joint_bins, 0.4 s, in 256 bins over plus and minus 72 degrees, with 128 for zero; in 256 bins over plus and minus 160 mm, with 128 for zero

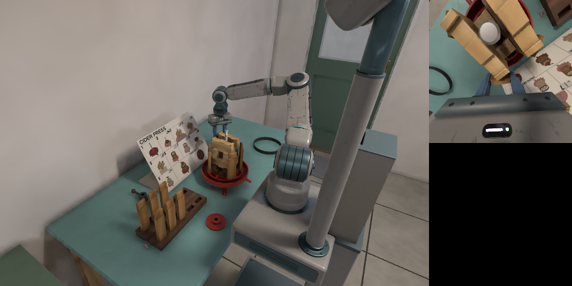R joints 78 66 77 102 -69 74 -125, 503 -262 223, 0 0 -100, 60 80 0, 40. Torso joints 596. Base. Camera -82 738 894, 45 -72 -53, -85 -53 1

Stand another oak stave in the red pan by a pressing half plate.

128 130 128 129 125 128 129 68 128 128 128 128
